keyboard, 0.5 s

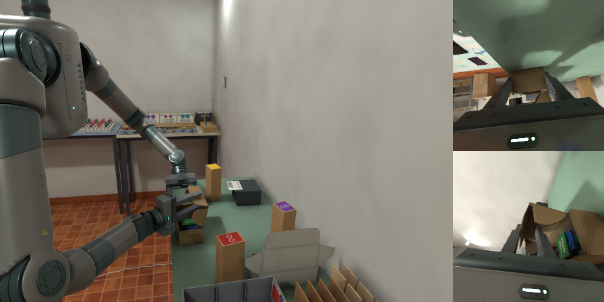R -92 490 902, 64 3 77, -4 100 -1, 39. L -151 590 991, 22 58 -79, 96 0 27, 84. Base. Camera 619, 1 31 95, 100 -3 0

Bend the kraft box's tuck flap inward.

R> a67 r26 s19 k5 j20 x1 L> x4
